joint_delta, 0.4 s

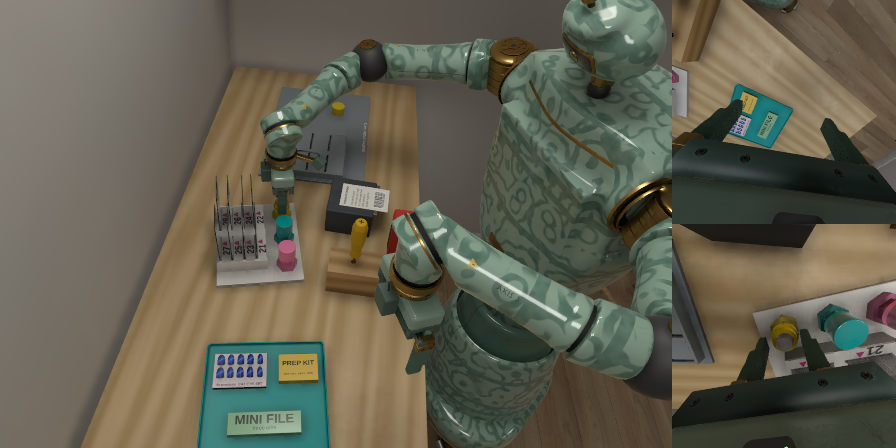R joints 86 40 -88 76 -129 97 -164, 576 -270 63, 0 0 -100, 15 99 0, 44. L joints 116 45 -94 94 142 -119 89, 521 245 277, 0 0 -100, 0 100 0, 110. Torso joints 283. Base. Camera 788 605 955, -26 -63 -73, -95 30 8

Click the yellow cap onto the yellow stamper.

R511504499506502510497500 L500500500501500500500500 B500500500
